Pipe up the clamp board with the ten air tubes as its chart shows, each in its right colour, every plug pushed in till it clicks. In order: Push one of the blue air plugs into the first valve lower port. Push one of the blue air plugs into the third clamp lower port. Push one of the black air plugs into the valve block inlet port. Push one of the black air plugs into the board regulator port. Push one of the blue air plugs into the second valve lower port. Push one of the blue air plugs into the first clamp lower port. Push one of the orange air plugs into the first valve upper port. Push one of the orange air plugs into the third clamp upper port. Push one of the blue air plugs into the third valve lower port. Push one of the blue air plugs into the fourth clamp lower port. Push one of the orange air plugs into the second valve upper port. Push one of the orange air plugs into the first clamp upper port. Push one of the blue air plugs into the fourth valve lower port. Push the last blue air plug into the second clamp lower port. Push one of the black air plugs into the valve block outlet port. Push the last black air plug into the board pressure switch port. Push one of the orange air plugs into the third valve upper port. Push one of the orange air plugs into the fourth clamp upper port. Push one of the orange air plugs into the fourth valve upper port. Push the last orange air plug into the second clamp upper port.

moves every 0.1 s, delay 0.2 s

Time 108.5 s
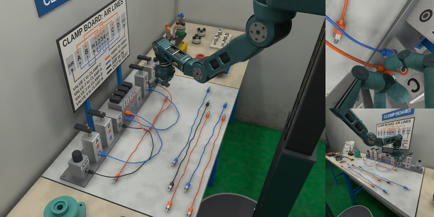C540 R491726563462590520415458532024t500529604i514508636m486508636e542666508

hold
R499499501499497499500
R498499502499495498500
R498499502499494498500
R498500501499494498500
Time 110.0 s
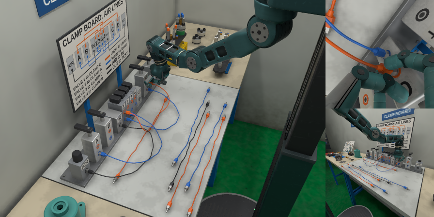C540 R486726565464592515411462525024t500529604i514508636m487508636e535658513

hold
Rt500501502
R497498501t500501500
R502499499t500499497
R504499498
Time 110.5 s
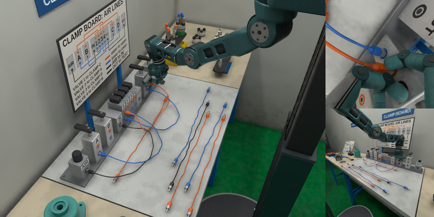C540 R484726566464592515411461525023t500529605i514508636m487508636e533654515

R506499497t500499498
hold
Rt500501501
R504500497t500501502
hold
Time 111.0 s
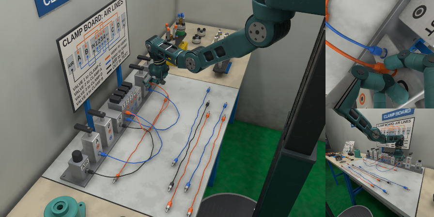C540 R484726566463592515411460524023t500528602i514508636m486508637e535658513

hold
R502500499i495497496m506497496
R500500500
Rt500499500
hold
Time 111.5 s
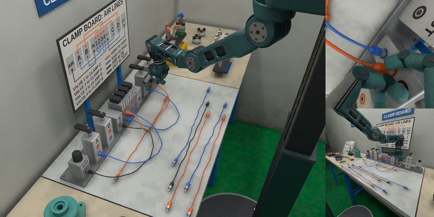C540 R485726566464592515411461524024t500529604i514508636m486508637e535658513

R501500500
R503500499
R506501498
R509501496
R511502495
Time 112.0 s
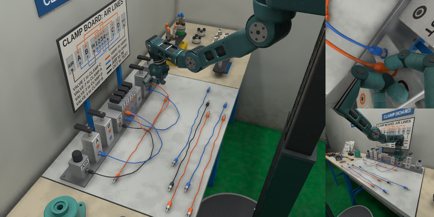C540 R485726566463592515411461524023t500528604i514508636m486508637e535657513

R511502495
R508502496
hold
hold
Rt500499501
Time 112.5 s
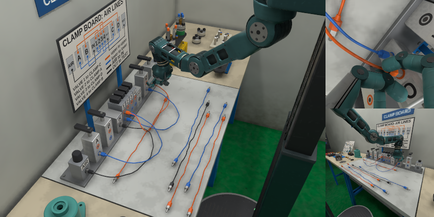C540 R489727564464592515411461524018t500528604i510506634m490506634e538662511

hold
Rm501500500
R498500501t500501499
R495500502t500502499
R492500503i499500500
R488499504t500501501
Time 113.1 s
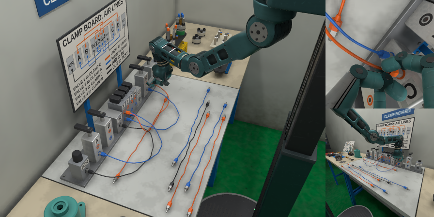C540 R489727564464592515411461524017t500527605i510506633m491505634e538662511

R486499505t500501502
R485499505m499501501
R485499505t500500498
Rt500499497
R485499504
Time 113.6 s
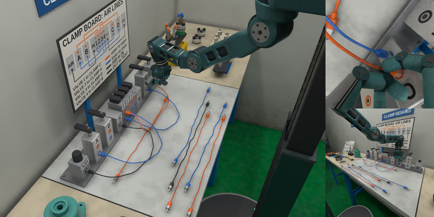C540 R487727565464592515411462525017t500529606i511506633m492505632e535658513

hold
hold
R492499501t500500501
R498499499501499500500
R500499499
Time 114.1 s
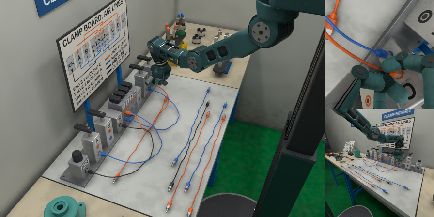C540 R487727565464592515411462525017t500529603i511506633m492505632e535657513

Rt500501502
hold
Rt500500499
Rt500489511i499499504m500500504
R499498500501499501500t500463529i504502504m495503504
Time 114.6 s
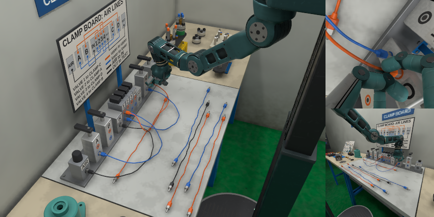C540 R488727565464592515411461524018t500529606i510506633m491505633e537660512

R501496499501499502500t500454529i510506503m489507504
R503494497502497503500i512507501m486508502
R506493493502493504500t500476507i507504500
R509494484503488505500t500482504i502501499m496502499
R511495475503484506500t500486502m501499499
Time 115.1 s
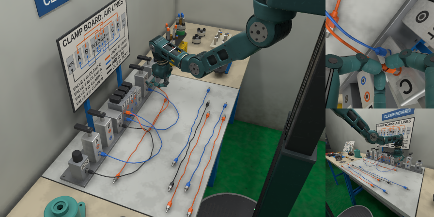C540 R488725564461591516412458522019t500488633i518510637m482510637e539663510

R512498466502482506500t500498500m503498499
R512500460502482505500t500505500
R512503455502482504500
R512505451501482503500t500504500
R512505449501482502500
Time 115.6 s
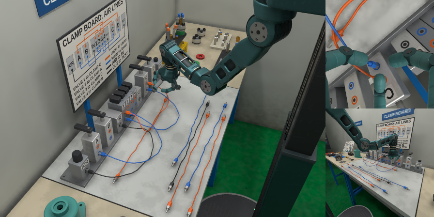C540 R493723550449586507414449495032t500474637i520511636m480512636e551676497

R512505448500482502500
R513505448500483501500
R512506448500484501500
R511506447499484501500
R511506447499484500500
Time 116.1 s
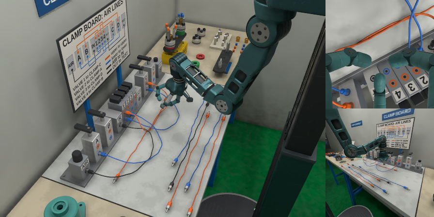C540 R500725522446584492422447467029t500478637i520511636m481511636e564685479

R511505448499484500500
R511506448499484500500
R511506448498484500500
R511506448498484499500
R511507448498483499500
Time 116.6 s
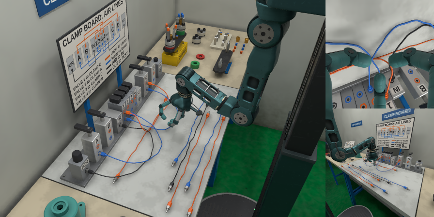C540 R506728494451584476435446447029t500478637i520511636m481511636e578687467

R510507450497482499500
R509507454496481499500
R508506461496482498500
R506506472495486497500
R504505482495491497500
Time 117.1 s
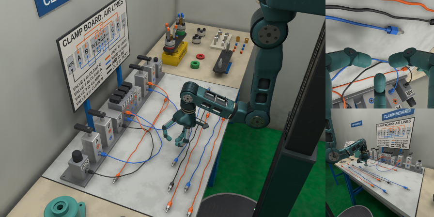C540 R512732467463583459453445431029t500478637i520511636m481511636e588687464

R502503492497496498500
R500501498
hold
hold
Rt500507504
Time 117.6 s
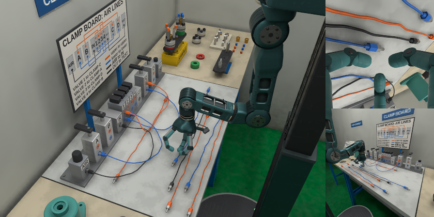C540 R514734458472582450461443428029t500478637i520511636m481511636e588687465

Rt500507507
Rt500512501
Rt500519490
Rt500519489
Rt500518488
Rt500516486
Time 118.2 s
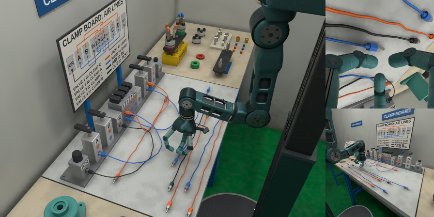C540 R514734458472582450461443428020t500491639i520511636m481511636e587687465

Rt500515485
Rt500514486
Rt500512488
Rt500511488
hold
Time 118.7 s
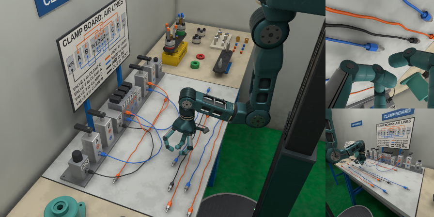C540 R514734458472582450461443428026t500518617i520511636m481511636e587687465

R500502499t500504496
R500516499
R501530499499501499500
R501530500t500501501
R500520500t500500501
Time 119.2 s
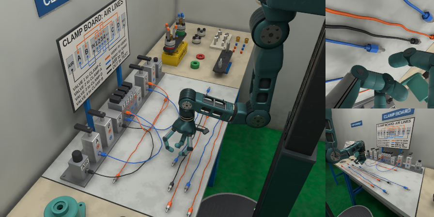C540 R514736458472582450461443428033t500529606i520511636m481511636e588687465

R500511500
R500506500
hold
hold
R500500500t500500499
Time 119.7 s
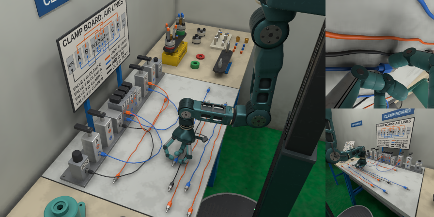C540 R514746457473582449460442429033t500529607i520511636m481511636e588687465

hold
Ri494496502m506496502
Rt500500501
Rt500500501i489494492m511494492
Ri489493492m511494492
Ri489494492m509495493
Rt500500498i489494491
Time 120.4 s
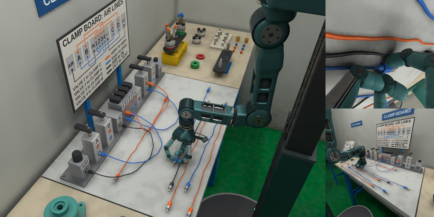C540 R514746457472582449460442429025t500529607i515509637m487508637e588687465

hold
hold
hold
Rm509495494
Rt500500501
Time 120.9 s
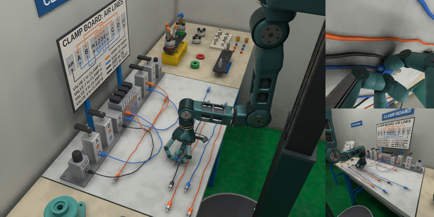C540 R514746457472582449460442429024t500529605i515508635m487507635e588687465

hold
hold
R499493503500502501500
R498486507501505503500
R496484513500511503500
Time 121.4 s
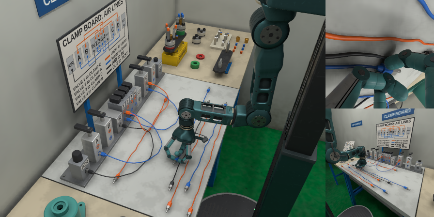C540 R514746457472582450460442429024t500529606i515508635m487507635e588687465

R494486519498516501500
R490488525496518500500
R487490529496518500500
R484491532496518499500
R483492534496518499500
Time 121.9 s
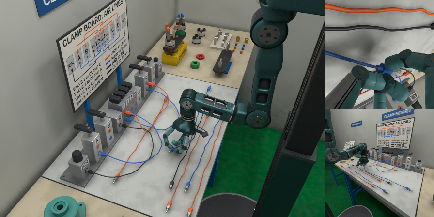C540 R510739467458579456446439442024t500529606i515508635m487507635e588687463

R482493535496518499500
R482494536496519499500
R481494537496518499500
R480495538496518498500
R479496538495518498500
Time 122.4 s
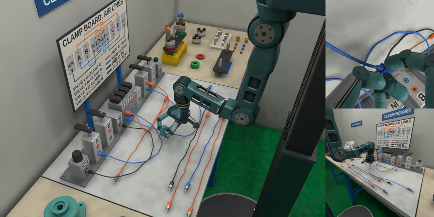C540 R501735486446577466429437468024t500529606i515508635m487507635e577687467

R479497537495518498500
R479498536495518498500
R480498534495517497500
R480499532495517497500
R481499530494517496500
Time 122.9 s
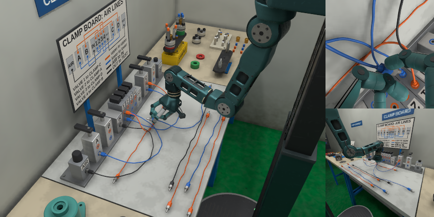C540 R489733506440576477422438499024t500529606i515508635m487507635e564685478

R482500526494517495500
R483501523494517494500
R484502518494516493500
R485503513494515493500
R488504507495512493500
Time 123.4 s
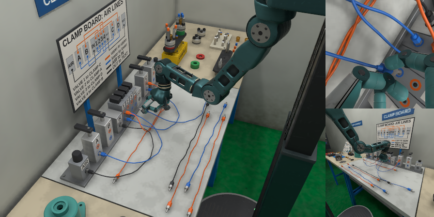C540 R480734520441580488421447530024t500529606i515508635m487507635e551679489

R492505502497508493500
R495504499498503494500
R497504498499500496500
R498502498499500498500
hold
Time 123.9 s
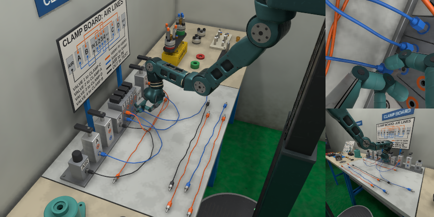C540 R475736523450586490421459545024t500529606i515508635m487507635e542673496

hold
hold
R498500502498497496500
R496499503497495493500
R494498503498496495500
R494500503
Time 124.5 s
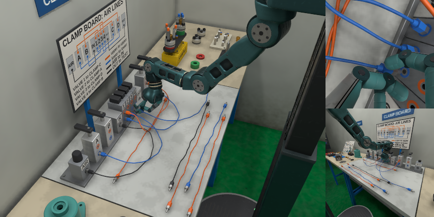C540 R475737523453587488419462545024t500529606i515508635m487507635e539670497

R494500503
R493499503
R492499503
R490499504
R489499505
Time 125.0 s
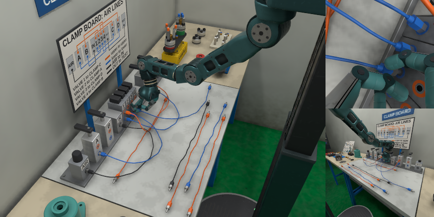C540 R472736524457589485416467543024t500529606i515508635m487507635e532664501

R488499505
R486498506
R486497506t500499497
R489498505
Rt500498497
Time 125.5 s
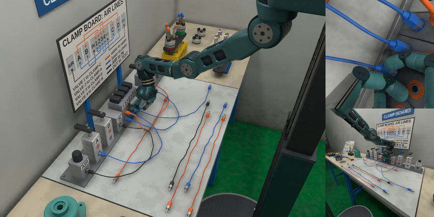C540 R469737525458589484416467543024t500529606i514508634m487507635e527658505

R494498503t500500498
R499498501t500501500
R502498500t500501502
R504498499
hold
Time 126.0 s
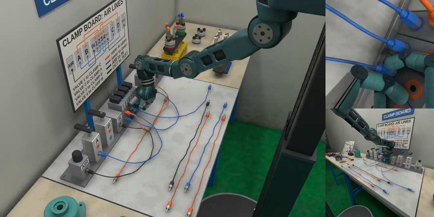C540 R468736525457589485416467543023t500528602i514508635m487507635e528659504

R503499499
Rt500500499
hold
Ri492495494m507496495
R503498499500500501500i497498498m502499498
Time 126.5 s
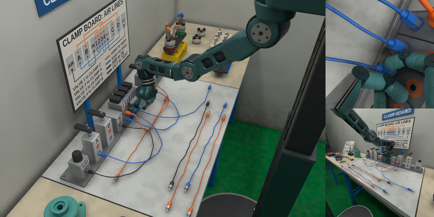C540 R469736525457589485416466543024t500529604i514508635m487507635e530661503

R504497500501501502500t500499501i501500500m499500500
R506494502503502504500t500498502i501501500
R509492505505505506500t500498502i502501500m499501500
R514491509506510506500t500497502i501501499m498501500
R519493511506514505500t500477519i507504500m493504500
